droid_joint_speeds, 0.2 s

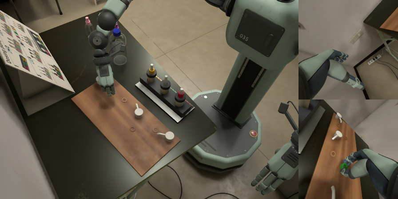R joints 117 49 34 81 18 -33 -98, 558 -300 54, 0 -1 -100, 54 84 -1, 15, tips 12 26 105, 20 53 106, 5 54 105, -9 34 51. L joints 151 55 43 120 60 1 -31, 487 281 216, 0 0 -100, -100 0 0, 81, tips 13 10 103, 18 -89 104, 3 -89 105, -11 -90 102. Torso joints 631. Base. Camera 845 209 827, -39 -40 -83, -73 69 1

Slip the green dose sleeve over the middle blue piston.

[0.57, 0.34, 0.16, 1.07, 0.52, 0.68, 0.32, 1.00, 0.000, 0.000, 0.000, 0.000, 0.000, 0.000, 0.000, 0.000, 0.000, 0.000, 0.000, 0.000, -0.01, 0.00, 0.00, -0.01, -0.01, 0.00, -0.01, 0.00, 0.000, 0.000, 0.000, 0.000, 0.000, 0.000, 0.000, 0.000, 0.000, 0.000, 0.000, 0.000, 0.001, 0.000, 0.000, 0.00]
